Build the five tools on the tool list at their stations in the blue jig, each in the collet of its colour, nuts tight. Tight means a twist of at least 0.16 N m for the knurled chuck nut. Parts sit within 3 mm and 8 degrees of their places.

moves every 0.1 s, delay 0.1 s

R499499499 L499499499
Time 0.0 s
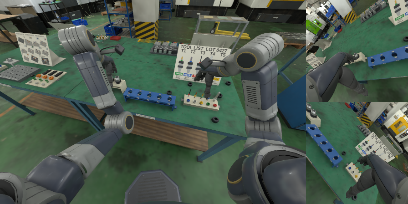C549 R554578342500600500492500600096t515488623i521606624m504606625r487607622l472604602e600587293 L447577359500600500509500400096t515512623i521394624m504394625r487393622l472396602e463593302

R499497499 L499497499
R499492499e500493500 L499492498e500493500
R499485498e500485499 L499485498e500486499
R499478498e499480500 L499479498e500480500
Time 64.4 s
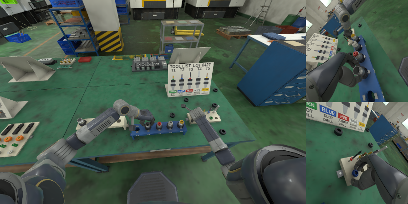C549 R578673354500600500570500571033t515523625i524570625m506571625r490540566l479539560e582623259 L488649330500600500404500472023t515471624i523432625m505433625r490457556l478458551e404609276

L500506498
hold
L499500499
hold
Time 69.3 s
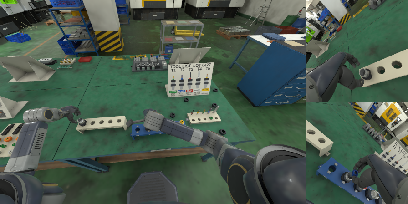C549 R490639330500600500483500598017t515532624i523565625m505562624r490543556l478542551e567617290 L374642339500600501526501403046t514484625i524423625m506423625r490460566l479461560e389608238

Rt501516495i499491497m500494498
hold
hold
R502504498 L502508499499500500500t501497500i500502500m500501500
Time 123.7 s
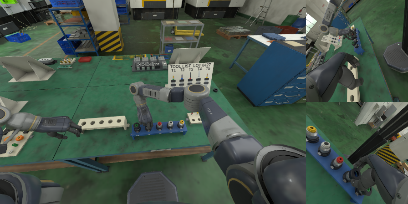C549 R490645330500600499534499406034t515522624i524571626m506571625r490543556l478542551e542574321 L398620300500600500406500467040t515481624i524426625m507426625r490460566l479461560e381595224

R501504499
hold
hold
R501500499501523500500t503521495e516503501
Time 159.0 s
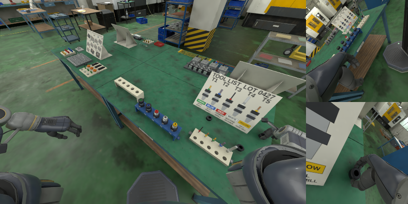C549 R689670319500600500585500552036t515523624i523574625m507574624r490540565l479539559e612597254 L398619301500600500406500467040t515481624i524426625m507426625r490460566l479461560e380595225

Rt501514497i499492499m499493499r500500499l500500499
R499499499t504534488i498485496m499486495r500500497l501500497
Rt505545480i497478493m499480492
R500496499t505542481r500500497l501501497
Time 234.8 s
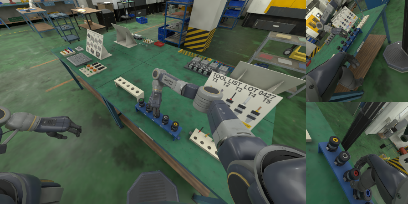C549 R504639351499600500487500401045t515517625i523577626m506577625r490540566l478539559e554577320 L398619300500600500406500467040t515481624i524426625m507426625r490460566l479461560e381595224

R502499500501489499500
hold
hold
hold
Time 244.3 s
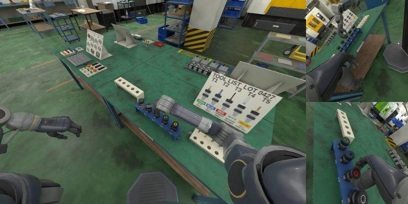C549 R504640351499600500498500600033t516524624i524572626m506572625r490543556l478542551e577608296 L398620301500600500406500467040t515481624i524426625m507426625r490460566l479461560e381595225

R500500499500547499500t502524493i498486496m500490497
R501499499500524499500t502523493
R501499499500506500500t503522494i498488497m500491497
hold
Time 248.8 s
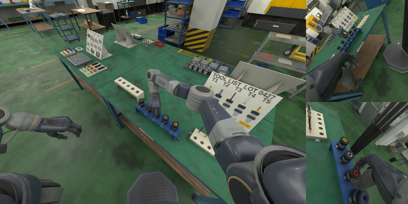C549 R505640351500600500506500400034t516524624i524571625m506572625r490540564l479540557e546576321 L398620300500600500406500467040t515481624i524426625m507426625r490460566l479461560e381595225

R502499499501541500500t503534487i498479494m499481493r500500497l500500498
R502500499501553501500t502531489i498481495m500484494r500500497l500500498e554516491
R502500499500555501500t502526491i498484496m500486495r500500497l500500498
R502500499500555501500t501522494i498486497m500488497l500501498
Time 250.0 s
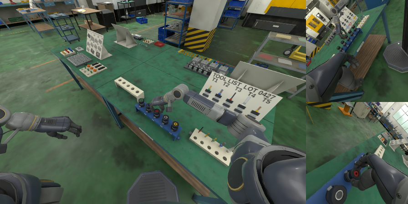C549 R505640351500600499410500545034t515523624i524571626m506572625r490541557l478541551e592596296 L398620301500600500406500467040t515481624i524426625m507426625r490460566l479461560e381595225

R502500499500544499500t503525493r500502499
R501500499500548499500t503526493i497485497m499486496
R501499499500551499500
R501500499500554499500e458514513
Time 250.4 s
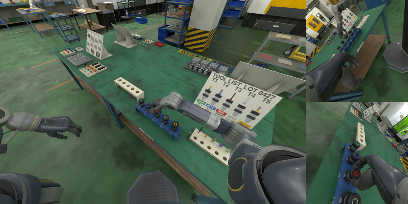C549 R504640351500600499459501591034t515523624i524571625m507572625r490543556l478541551e586604294 L398620300500600500406500467040t515481624i524426625m507426625r490460566l479461560e381595225

R501500499500555499500t503524493i498486496m500487495
R502500499500555499500t503522494i499488497m500489496e451499522
R501500499500547499500t502520495m500490497
R501499498501525499500t502519495i498489497m500491497
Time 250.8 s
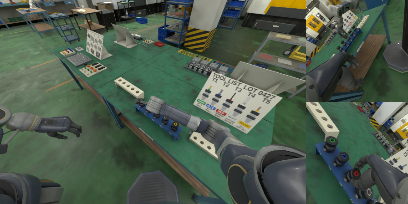C549 R505640351499600499540501592034t516522624i524570626m506571625r490543556l478541551e566608300 L398620300500600500406500467040t515481624i524426625m507426625r490460566l479461560e381595225

hold
hold
R502499498499500500500t502521495m499490497
R501499499t502523494i498487497m499489496
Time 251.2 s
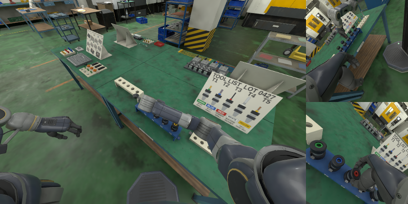C549 R504640351500600500559500581034t516522624i524571625m507572625r490543556l478541551e560608302 L398620300500600500406500467040t515481624i524426625m507426625r490460566l479461560e381595224

Rt501524493i498486497m499488496
hold
Rt501515497i499492499m500493498
R501499498500499500500t500503500i500499500m500499500
R501499498500498500500t500499500i500501500m500501500
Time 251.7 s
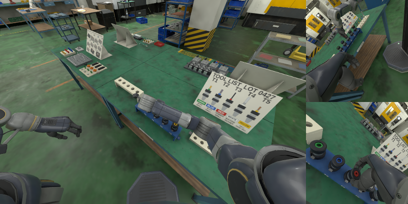C549 R504640351500600500559500581035t516522624i524571626m506572625r490543556l478541551e560608302 L398620300500600500406500467040t515481624i524426625m507426625r490460566l479461560e381595225

Rt500497500i500502500m500502500
R501496499500495500500t500497500i500503500m500503500
R501485499501488500500t500496500i500504500m500504500r500499501l500499501e512493504
R502478499501481501500r500499502l500499504e519490504
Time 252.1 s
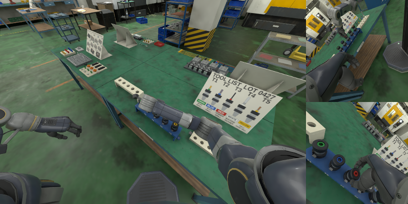C549 R504639351500600500553500585041t516519625i524574626m506575626r490543556l478541551e561608302 L398620300500600500406500467040t515481624i524426625m507426625r490460566l479461560e381595225

R502483499500474501500t499498500r500498506l500499503e525493499
R501489499500469500500r500499504l501499506
R501490500500467500500t499500500r500498506
R501490500500467500500r500499505l501499504
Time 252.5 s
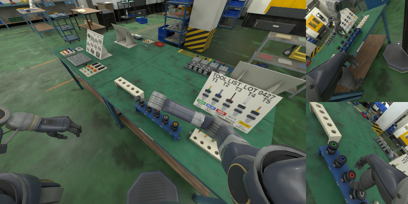C549 R504632351500600500514500599046t515516625i524577626m506577626r490541561l478540556e571604302 L398620300500600500406500467040t515481624i524426625m507426625r490460566l479461560e381595225

R501491499500468501500l500500502e528492492
R501492499500471501500l500500501e524491493
R502494499500478500500r500500501e516493495
R502496499500487500500e509496497
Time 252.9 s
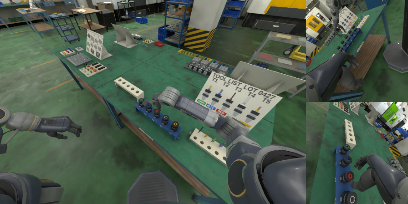C549 R504628351500600500468500595046t515516625i524577626m506577626r490540565l478539559e582601299 L398620300500600500406500467040t515481624i524426625m507426625r490460566l479461560e381595225

R501498499500495501500e504499499
R501499499500499501500
hold
hold
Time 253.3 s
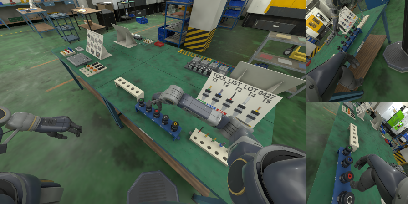C549 R504627351500600500461500592046t515516625i524577626m506577626r490540566l478539559e585600298 L398620300500600500406500467040t515481624i524426625m507426625r490460566l479461560e381595225

R501498499 L501498499
R501493499e499492500 L501492499e499491501
R501485499e499484500 L501485499e500484500
R501482499e499481500 L501482499e500481500
R501485499e499485500 L502485499e500485501
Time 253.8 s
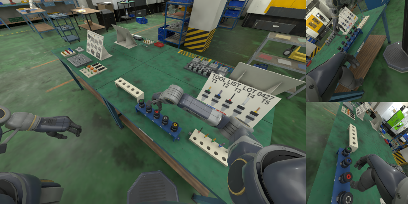C549 R504627351500600500461500592046t515516625i524577626m506577626r490540566l478539559e585600298 L398619300500600500406500467040t515481624i524426625m507426625r490460566l479461560e381595225

R501492499e499492500 L501491499
hold
hold
L501499499
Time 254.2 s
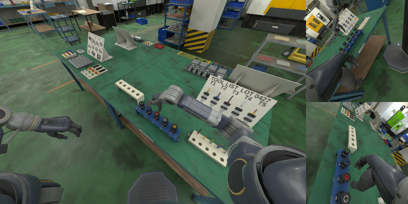C549 R504628351500600500461500592046t515516625i524577626m506577626r490540566l478539559e585600298 L398620301500600500406500467040t515481624i524426625m507426625r490460566l479461560e381595225

hold
hold
B501503496
B504510488
B507519478
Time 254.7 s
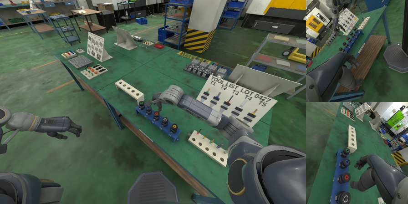C549 R504628351499600500461500592046t515516625i524577626m506577626r490540566l478539559e585600298 L398620301500600500406500467040t515481624i524426625m507426625r490460566l479461560e380595225

B510527469
B513534460
B515540452
B518546445
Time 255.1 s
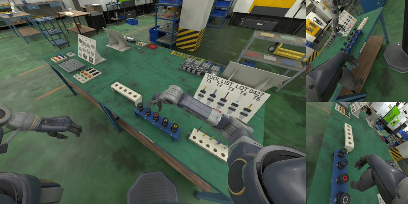C549 R504628351499600500461500592046t515516625i524577626m506577626r490540566l478539559e584600298 L397620301500600500406500467040t515481624i524426625m507426625r490460566l479461560e380595225

B521551439
B522554434
B523556431
B525559429
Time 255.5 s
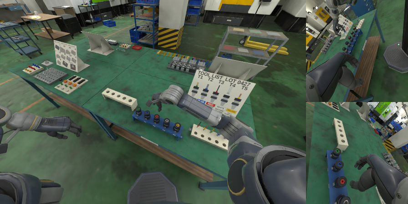C549 R504628351499600500461500592046t515516625i524577626m506577626r490540566l478539559e585600298 L398620301500600500406500467040t515481624i524426625m507426625r490460566l479461560e380595226

B525560429
B524558429
B524556431
B523554435
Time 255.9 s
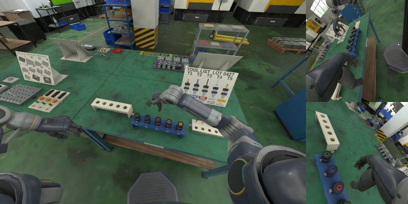C549 R505628351500600500461500592046t515516625i524577626m506577626r490540566l478539559e586600298 L398620301500600500406500467040t515481624i524426625m507426625r490460566l479461560e381595225

B520550440
B518545445
B516540452
B513533461
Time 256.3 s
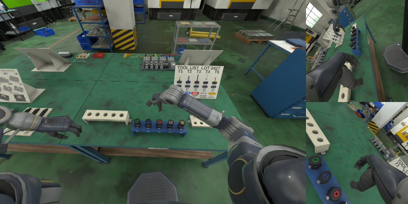C549 R505628351500600500461500592046t515516625i524577626m506577626r490540566l478539559e586600297 L398620301500600500406500467040t515481624i524426625m507426625r490460566l479461560e382595225

B509526469
B506518478
B503510488
hold
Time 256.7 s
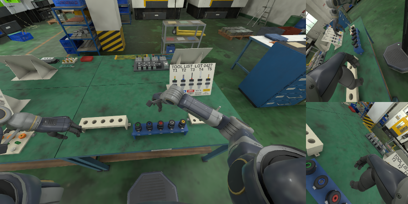C549 R505628351500600500461500592046t515516625i524577626m506577626r490540566l478539559e586600297 L399620300500600500406500467040t515481624i524426625m507426625r490460566l479461560e382595224

hold
hold
hold
hold
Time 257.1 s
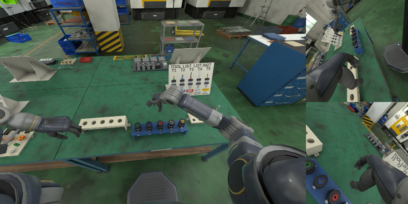C549 R504628351499600500461500592046t515516625i524577626m506577626r490540566l478539559e585600298 L398619300500600500406500467040t515481624i524426625m507426625r490460566l479461560e380595225

hold
hold
hold
hold
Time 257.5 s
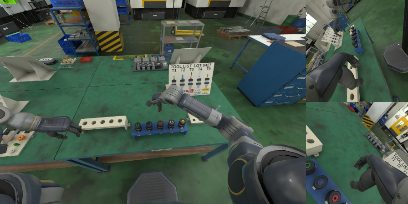C549 R504628351500600500461500592046t515516625i524577626m506577626r490540566l478539559e585600298 L398620300500600500406500467040t515481624i524426625m507426625r490460566l479461560e381595225

R513502501500499500500t500501500i500498500m500499500
R526506504500498500500t501511498i499493498m500494498r500500499l500500499
R536509506500498500500t500504500i500496500m500496500r500500501l501500500
R544510507500497500500t500509499i500494499m500495499r500500499e525502474
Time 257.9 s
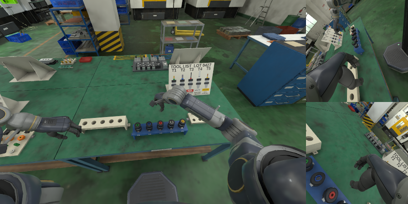C549 R510629352500600500460500591042t515519624i524575626m506576625r490540566l478539559e589601294 L398620300500600500406500467040t515481624i524426625m507426625r490460566l479461560e381595225

R550512509500497500500t501519496i499489498m500491498r500501498l500500498e526500471
R554513510500497500500t500498500i500501500m500499500r500500501l500500501e523500469
R555514509500497500500m500502501r500500501l500500501e520499470
R555514509500498500500i501507501e517498474
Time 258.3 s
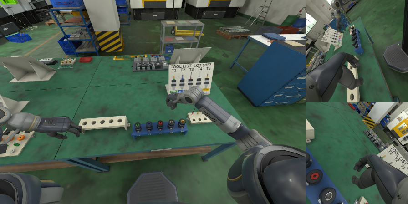C549 R531634356500600500455500589018t516534622i523565624m506568624r490541564l479539558e599602281 L398620300500600500406500467040t515481624i524426625m507426625r490460566l479461560e381595225

R554513510500497500500e514497478
R554514510500497500500e511496483
R555514510500497500500
R555513510501497500500
